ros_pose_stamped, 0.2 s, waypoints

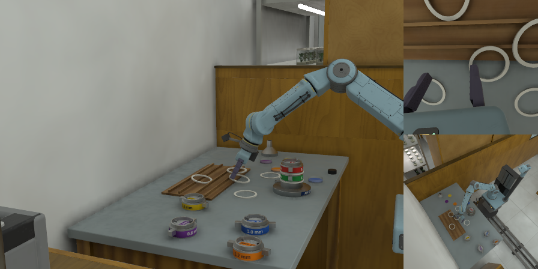R 723 23 55, 43 7 -90, 17 -98 1, 72. Base. Camera 182 1540 505, 40 -90 -19, -91 -40 -2
pose: {position: {x: 0.7228, y: 0.0231, z: 0.0547}, orientation: {x: -0.971, y: -0.086, z: -0.223, w: 0.016}}
gripper: {position: 0.0720}
base: {forward: 0.0000, left: 0.0000, turn_left: 0.000}

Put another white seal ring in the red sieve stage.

pose: {position: {x: 0.7173, y: 0.0220, z: 0.0444}, orientation: {x: -0.964, y: -0.084, z: -0.251, w: 0.012}}
gripper: {position: 0.0320}
base: {forward: 0.0000, left: 0.0001, turn_left: 0.000}
